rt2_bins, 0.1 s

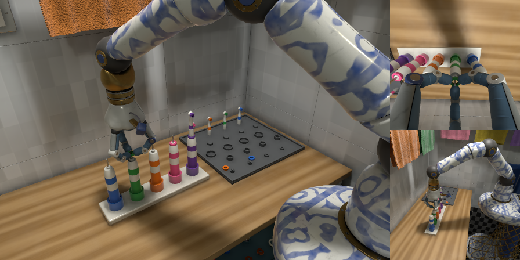R 537 275 153, 0 -1 -100, 50 87 -1, 14, tips 0 -15 131, 13 7 131, -13 8 131. Base. Camera -53 477 567, 72 -48 -50, -56 -83 -2

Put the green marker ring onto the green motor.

0 128 128 126 128 128 128 255 128 128 128 128 128 128 128 128 128 128 128 128
